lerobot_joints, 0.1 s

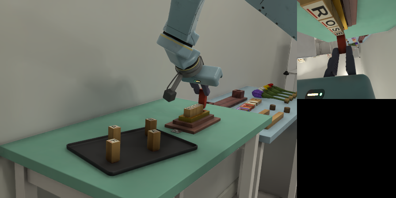R joints -25 50 -58 102 -12 37 68, 565 -234 90, 0 -69 -72, 100 0 0, 17. Torso joints 378. Camera 159 601 268, 55 -80 -22, -82 -57 5
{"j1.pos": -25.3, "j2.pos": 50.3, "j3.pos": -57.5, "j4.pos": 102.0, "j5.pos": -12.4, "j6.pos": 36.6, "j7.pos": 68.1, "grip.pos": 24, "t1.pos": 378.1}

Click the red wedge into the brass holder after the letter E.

{"j1.pos": -25.7, "j2.pos": 50.7, "j3.pos": -57.3, "j4.pos": 102.4, "j5.pos": -12.1, "j6.pos": 35.8, "j7.pos": 68.5, "grip.pos": 0, "t1.pos": 378.1}
